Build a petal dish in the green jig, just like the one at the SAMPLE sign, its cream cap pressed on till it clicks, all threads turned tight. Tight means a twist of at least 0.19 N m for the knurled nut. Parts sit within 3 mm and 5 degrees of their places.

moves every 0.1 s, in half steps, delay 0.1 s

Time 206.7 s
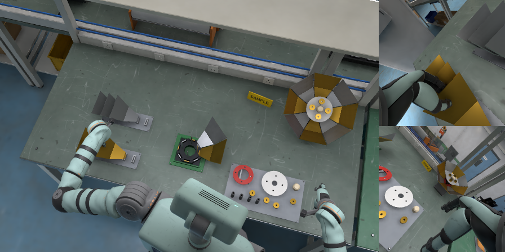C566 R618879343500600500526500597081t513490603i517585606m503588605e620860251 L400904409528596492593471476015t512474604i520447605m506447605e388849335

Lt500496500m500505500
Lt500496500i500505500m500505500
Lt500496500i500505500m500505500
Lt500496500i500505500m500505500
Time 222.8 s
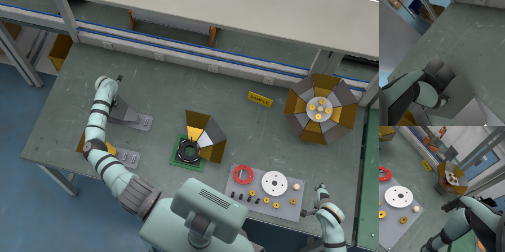C566 R618879343500600500526500597081t513490603i517585606m503588605e620860251 L413902455547587487584451478000t513467604i520455605m506455605e410847380

L500482498492502472500
L510468496494502478500
L522452494496504484500
L534432492498508492500
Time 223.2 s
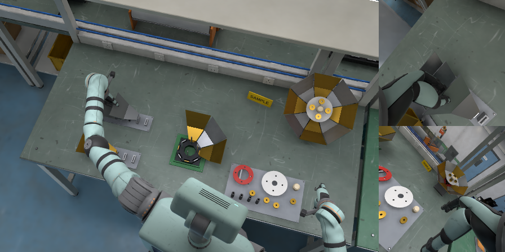C566 R618879343500600500526500597081t513490603i517585606m503588605e620860251 L414897455563576482573435480000t513467604i520456605m506456605e412845383

L546418489500510496500
L554418487500514498500
L562424487498518500500
L572438485498522500500
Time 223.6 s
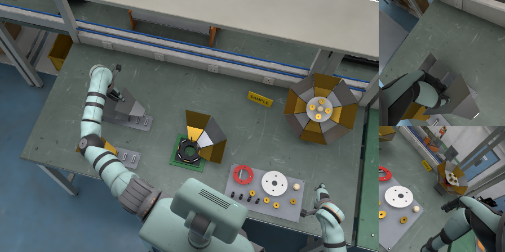C566 R618879343500600500526500597081t513490603i517585606m503588605e620860251 L425880453563574476569433473000t513467604i520456605m506456605e408840382

L582454485500526500500e510490514
L594470483500532500500e520502516
L602484481500538500500e528506522
L606492481500540502500e536510524
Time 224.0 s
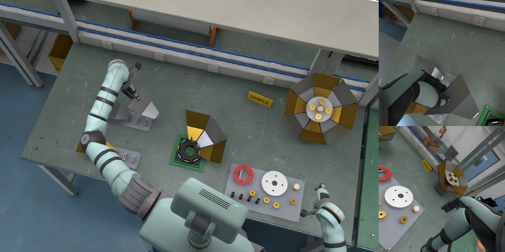C566 R618879343500600500526500597081t513490603i517585606m503588605e620860251 L444872449555575463562434459000t513467604i520456605m506456605e410838385

L608496479502540502500e544512529
L608498479502540500500e548514527
L600502479500538500500e552516527
L582514481500530500500
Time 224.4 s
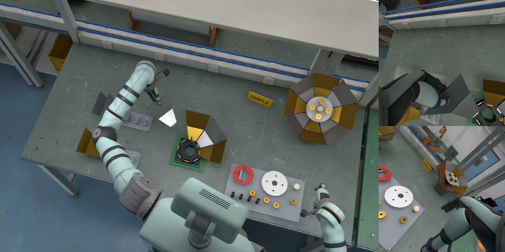C566 R618879343500600500526500597081t513490603i517585606m503588605e620860251 L467872444540576449548435441000t513467604i520456605m506456605e419840391

L558530485502522498500
L532546488502512498500
L514558490e522548486
L506562490e520550482
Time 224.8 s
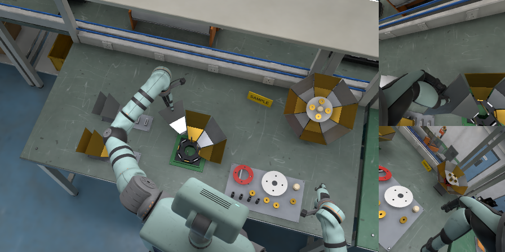C566 R618879343500600500526500597081t513490603i517585606m503588605e620860251 L478881442532576444539436434000t513467604i520456605m506456605e427846393

L502558490e516542482
L502540494
L502522496
L500510496
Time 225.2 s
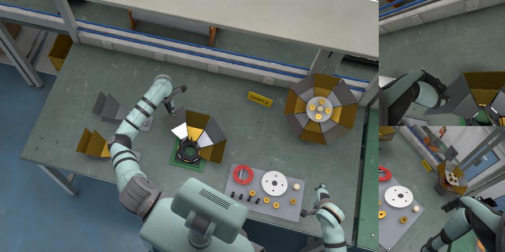C566 R618879343500600500526500597081t513490603i517585606m503588605e620860251 L479892440533576444539435434000t513467604i520456605m506456605e431855389

hold
hold
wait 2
L500506500500502500500
L500514500
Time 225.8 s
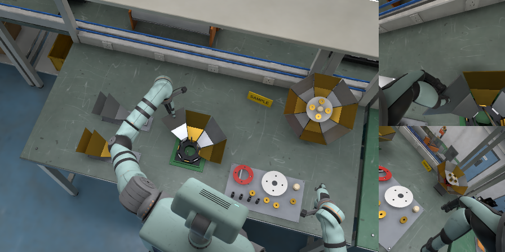C566 R618879343500600500526500597081t513490603i517585606m503588605e620860251 L479894440533576444539435434000t513467604i520456605m506456605e431856388

L498512500
L498506498
L500504498
L500504498
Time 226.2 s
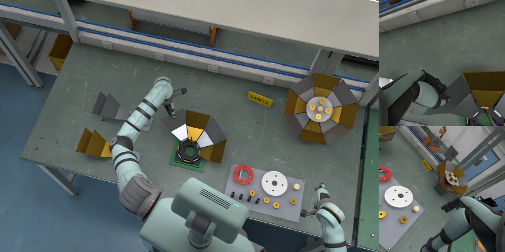C566 R618879343500600500526500597081t513490603i517585606m503588605e620860251 L479897440532576444538435434000t513467604i520456605m506456605e432857388

L500502500
L498502502
L496502502
L496502500
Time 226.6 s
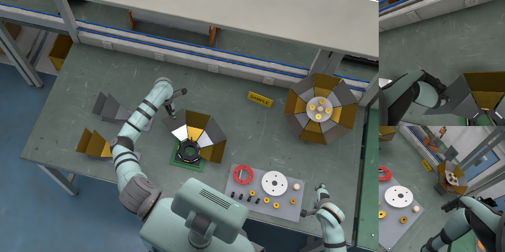C566 R618879343500600500526500597081t513490603i517585606m503588605e620860251 L479898441532576444538435434000t513467604i520456605m506456605e432858388

L498504496
L502504494
hold
hold
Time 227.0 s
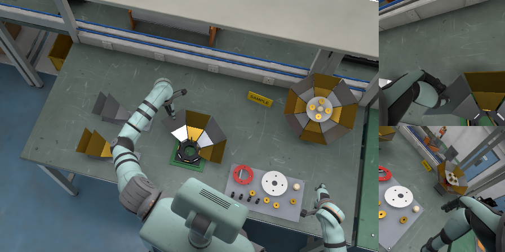C566 R618879343500600500526500597081t513490603i517585606m503588605e620860251 L478899441532576444538435434000t513467604i520456605m506456605e432859387

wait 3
L498498498
hold
hold
L498500498
L500506496502500502500
L500508496
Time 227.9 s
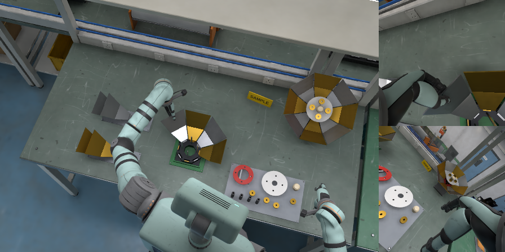C566 R618879343500600500526500597081t513490603i517585606m503588605e620860251 L478900441532577444539436434000t513467604i520456605m506456605e432859387

L500506498502500500500
L500502498502500500500
hold
hold
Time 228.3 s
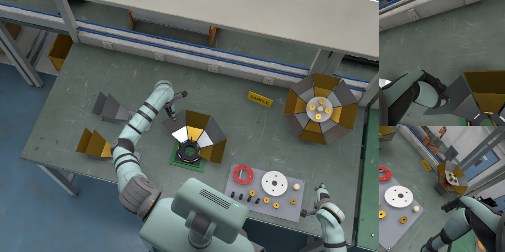C566 R618879343500600500526500597081t513490603i517585606m503588605e620860251 L478902440531578445539437433000t513467604i520456605m506456605e433860386

Lt501492497i499502499
Lt500497499i500501499m500501499
Lt500501500i500499500m500499500
Lt500501500i500499500m500498500
Lt500502500i500498500m500498500
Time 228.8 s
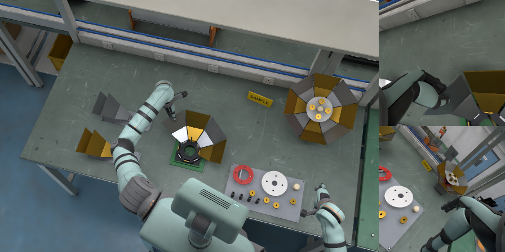C566 R618879343500600500526500597081t513490603i517585606m503588605e620860251 L479902440531578445539437433000t513468605i520455605m506455605e433860386

Lt500502500i500497500m500497500
Lt500505500i500494500m500494500
Lt500505500i500493500m500493500
hold
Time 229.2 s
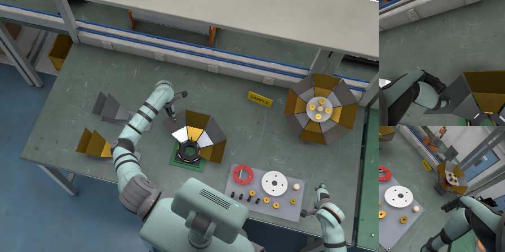C566 R618879343500600500526500597081t513490603i517585606m503588605e620860251 L479902440531578445539437433006t512471605i520452605m506452605e433860386

hold
Lm499499500
L496492502
L494484508
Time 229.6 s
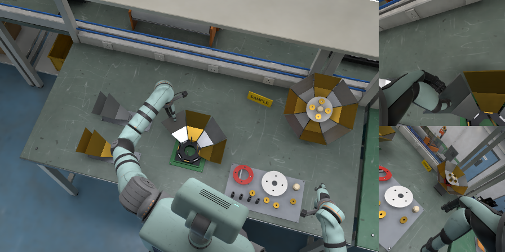C566 R618879343500600500526500597081t513490603i517585606m503588605e620860251 L478902441531578445539437433015t512474605i520446605m506446605e433860386

L490474514
L486468518
L488472516
L492480510
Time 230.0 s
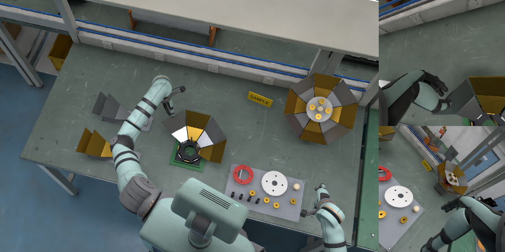C566 R618879343500600500526500597081t513490603i517585606m503588605e620860251 L476897444532577445539437433015t512474605i520446605m505446605e432857389

L496488504
hold
hold
L498484498i500501500e504500502
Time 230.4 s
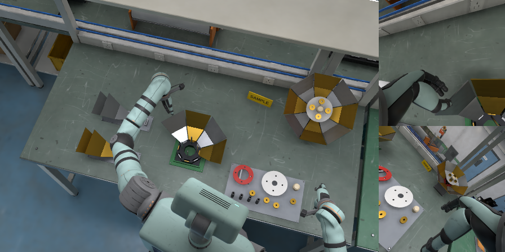C566 R618879343500600500526500597081t513490603i517585606m503588605e620860251 L476895445532577445539437433015t512474605i520446605m505446605e433855390

L498470500
L498452502
L496440504m500501500
L496448504
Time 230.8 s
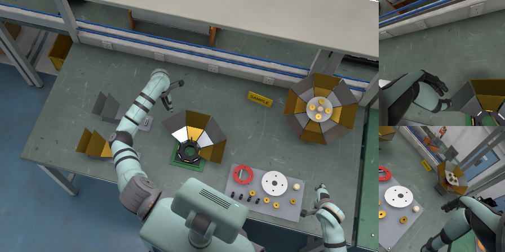C566 R618879343500600500526500597081t513490603i517585606m503588605e620860251 L475887446532578445539437433015t512474605i520447605m505446605e432853391

L498464502
L498480500
hold
hold
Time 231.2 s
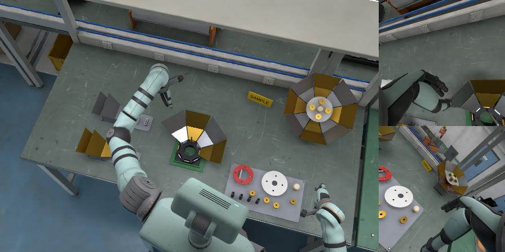C566 R618879343500600500526500597081t513490603i517585606m503588605e620860251 L475881447531578445539437433014t512474605i520447605m505447605e430848393

B500501501
B498507505
B494519514
B490532524
B487543533
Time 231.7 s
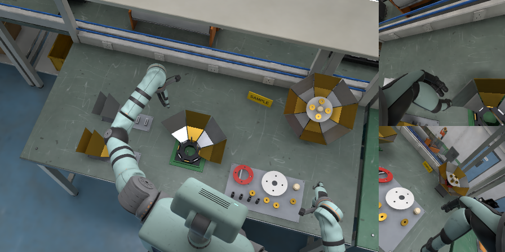C566 R615880346499600500524500597081t513490603i517585606m503588605e616860254 L470881447532578446541437434014t512474605i520447605m505447605e424848393

B484551538
B482555541
B482555542
B483551539
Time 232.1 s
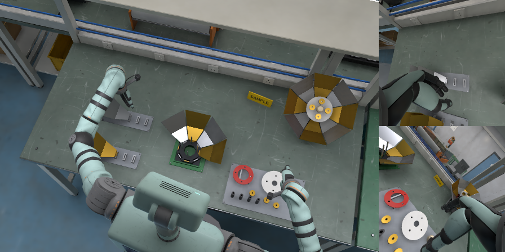C566 R583879363500600500513500599081t513490603i517585606m503588605e598860271 L427882446539577450548437439014t512474605i520447605m505447605e391848387

B486544534
B489535527
B493523517
B497509507
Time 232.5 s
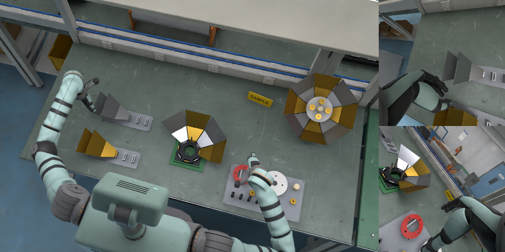C566 R555879374501600500502500600081t513490603i517585606m503588605e579860285 L391881441544577454554437444014t512474605i520447605m505447605e362848378

hold
hold
hold
hold
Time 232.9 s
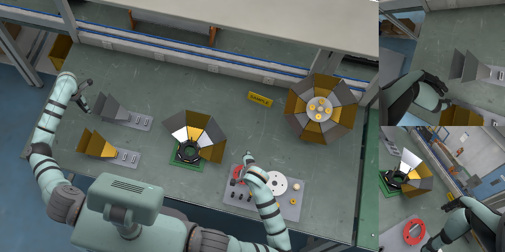C566 R553880375500600500501500600081t513490603i517585606m503588605e577860286 L389881440544578455555437445014t512474605i520447605m505447605e358848377

hold
hold
hold
hold
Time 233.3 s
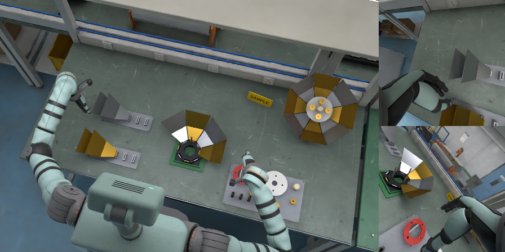C566 R552879375500600500501500600081t513490603i517585606m503588605e577860286 L387881440544577455554437445014t512474605i520447605m505447605e358848377

hold
hold
L500498498
L502500502504504502500
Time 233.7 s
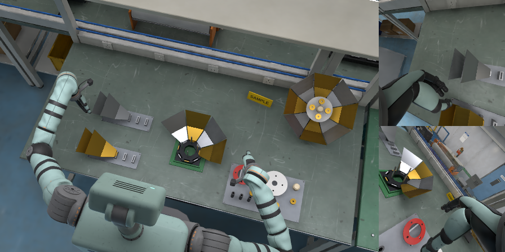C566 R552879375500600500501500600081t513490603i517585606m503588605e577860286 L388881440544578455555437445014t512474605i520447605m505447605e358848377

L506504506508506504500e504502502
L510508512512510504500e502500502
L514512518516516506500e504502502
L518514522520520510500e506504502
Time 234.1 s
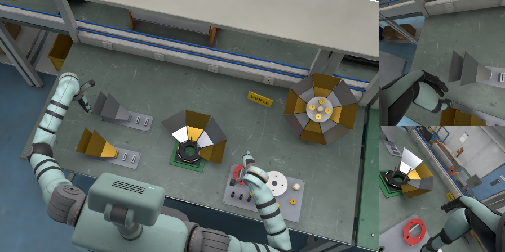C566 R552879375500600500501500600081t513490603i517585606m503588605e577860286 L389883442540581457553441439014t512474605i520447605m505447605e359848377

L520514528526524512500e506506502
L524514536534532514500e506506500
L529512544540542517500e506506500
L533508550546550523500e508506502
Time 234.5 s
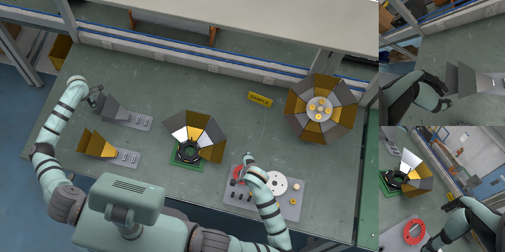C566 R552879375500600500501500600081t513490603i517585606m503588605e577860286 L393887449525591467543460419014t512474605i520447605m505447605e360849378

L539502555552558529500e508508502
L545490559556566535500
L551476561563572543500
L555464559569576551500
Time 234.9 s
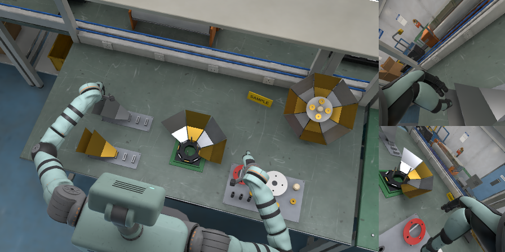C566 R552879375500600500501500600081t513490603i517585606m503588605e577860286 L401888463495600500506500400014t512475605i520447605m505447605e362850378

L557450555571580559500e502500502
L555438551573580567500e502498502
L555434541577580575500e500494504
L556436527577580583500e496490504
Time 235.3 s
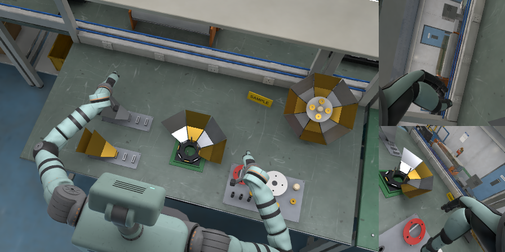C566 R552879375500600500501500600081t513490603i517585606m503588605e577860286 L413877478471575560441535427014t512475605i520447605m505447605e363850379

L558448509575582591500e496488504
L560468489571582597500
L562490471569584601500
L561516457565588603500
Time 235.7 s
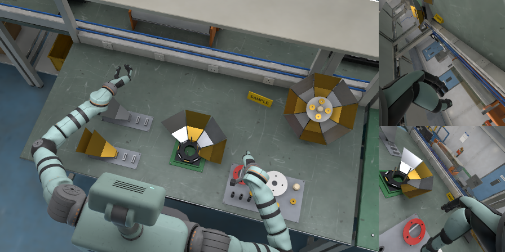C566 R552879375500600500501500600081t513490603i517585606m503588605e577860286 L427865482494512599400499494014t512475605i520447605m505447605e362846380

L553534447559588605500e506476516
L535548444555588607500e508470520
L513556446551586605500e510468522
L489558452543584599500e514466524
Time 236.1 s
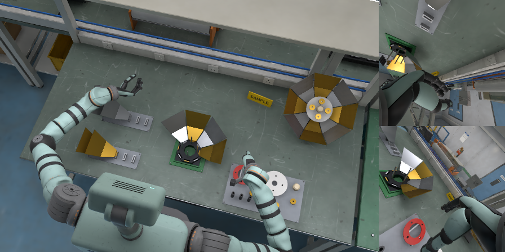C566 R552879375500600500501500600081t513490603i517585606m503588605e577860286 L441872470561489579445422531014t512475605i520447605m505447605e363841383

L465552462533580598500e518464526
L444542473527574594500e518464524
L426532483519566588500e518464522
L416518491511556582500e518466520
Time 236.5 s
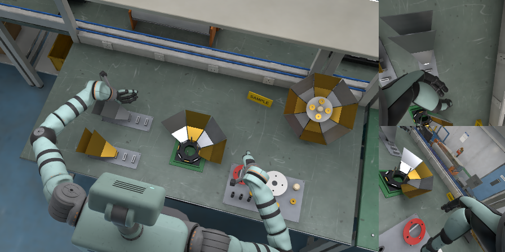C566 R552879375500600500501500600081t513490603i517585606m503588605e577860286 L435886460590532531529405512014t512475605i520447605m505447605e365834387

L412504497505546574500e516470518
L414492501501536566500e516472516
L420484503499528560500e514476512
L428476503497522552500e514478512
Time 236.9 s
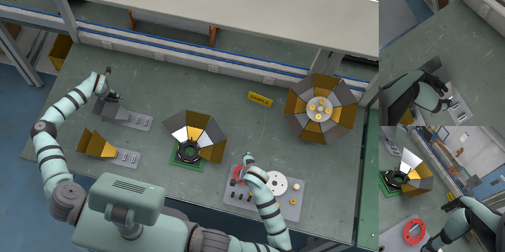C566 R552879375500600500501500600081t513490603i517585606m503588605e577860286 L415890459565576504576436487014t512475605i520447605m505447605e367827391

L440474501497516544500e512480510
L452474501496512534500e510484508
L462478501496508526500e508488506
L474482500498504518500e508492506
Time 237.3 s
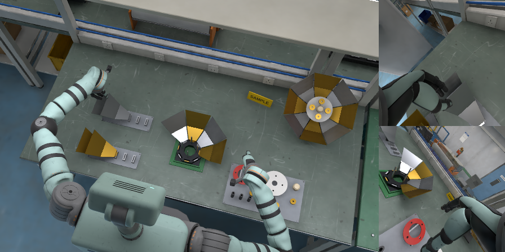C566 R552879375500600500501500600081t513490603i517585606m503588605e577860286 L401886459536593494590463477014t512475605i520447605m505447605e369823392

L486488500500502510500e506496504
L494494498500500504500
L498496498
hold
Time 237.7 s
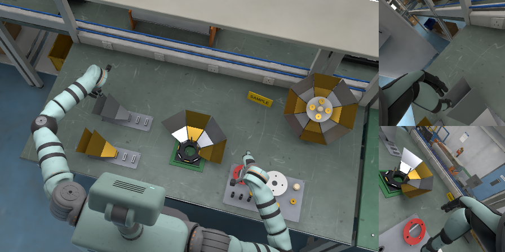C566 R552879375500600500501500600081t513490603i517585606m503588605e577860286 L397884459528596493593471476014t512475605i520447605m505447605e369822393

hold
L504510496
L508528494
L514550494e516522504
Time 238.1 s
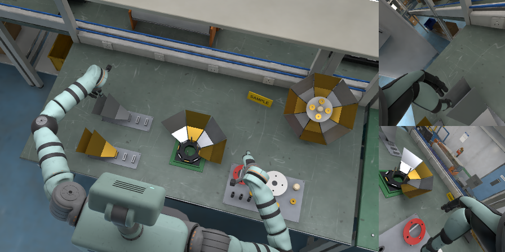C566 R552879375500600500501500600081t513490603i517585606m503588605e577860286 L397885459528596493593471476014t512475605i520447605m505447605e370822393

L520566492
L520564492
L516552494
L510536494
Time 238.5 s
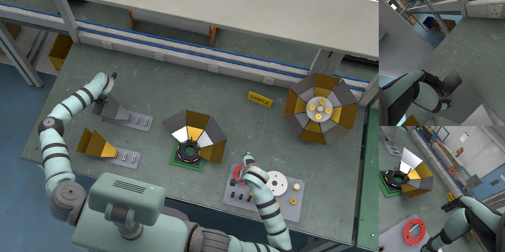C566 R552879375500600500501500600081t513490603i517585606m503588605e577860286 L401898458528596492593471476014t512475605i520447605m505447605e374829393

L506520494
L502508496
hold
hold
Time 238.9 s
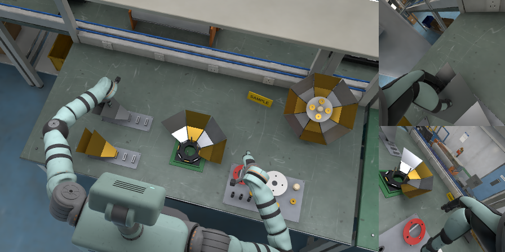C566 R552879375500600500501500600081t513490603i517585606m503588605e577860286 L403904458528596493593471476014t512475605i520447605m505447605e376832393

Lt500497500i500502500m500502500
Lt500494500i500504500m500504500
Lm500504500
Lt500494500i500504500m500505500
Lt500495500i500504500m500505500
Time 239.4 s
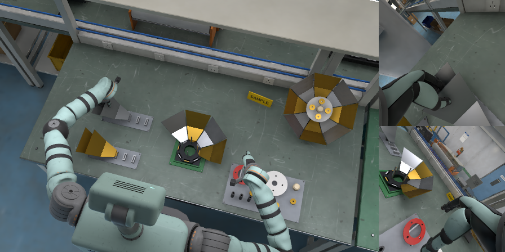C566 R552879375500600500501500600081t513490603i517585606m503588605e577860286 L403904458528596493593471476006t513470605i520451605m505451605e376832393

Lt500495500i500504500m500505500
Lt500500499i500504500m500503500
Lt500497499i499500500m500501499
Lt501492497i499502499m500502498
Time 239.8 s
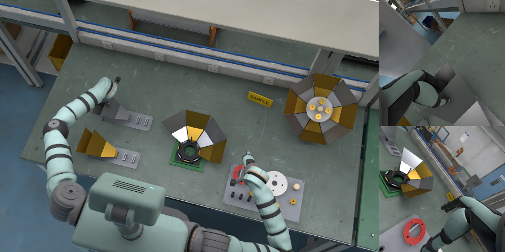C566 R552879375500600500501500600081t513490603i517585606m503588605e577860286 L403904458528596493593471476002t512469605i521454606m505454606e376832393

Lt501487496i499503498m500504497
hold
Li499504499
L498496498500500496500t501490497
L496494498498500490500m499505498
L494492500496500482500
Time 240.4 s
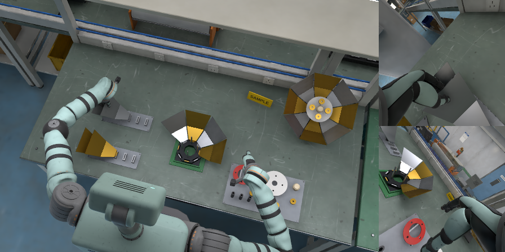C566 R552879375500600500501500600081t513490603i517585606m503588605e577860286 L403904458529595493592470476000t513466605i520453605m506454605e375832393

L494490500494500476500
L494488500494500472500
L494488498494500470500
L494486498494500470500
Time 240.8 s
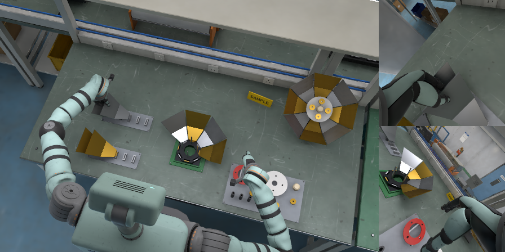C566 R552879375500600500501500600081t513490603i517585606m503588605e577860286 L402903458545589488586454477000t513466605i520454605m505454605e372833392

L498484496494498470500
L514474486494494476500
L528462476496490484500
L542446465498482490500
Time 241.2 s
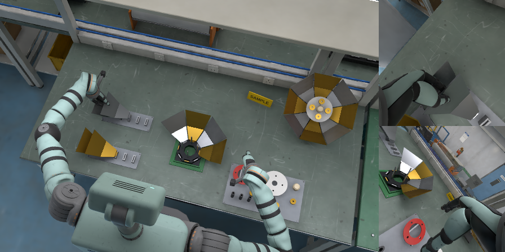C566 R552879375500600500501500600081t513490603i517585606m503588605e577860286 L404899457562577485574436482000t513466605i519454605m505454605e368833390

L555434455498478496500
L561430451498478498500
L565428451500476500500e490484496
L567432449500474500500
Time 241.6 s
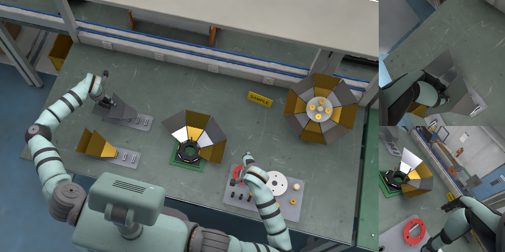C566 R552879375500600500501500600081t513490603i517585606m503588605e577860286 L415886448567574495573432494000t513466605i519454605m505455605e362828387

L567438449498470500500
L571450445498466500500
L575462441498460500500
L583474437498452500500
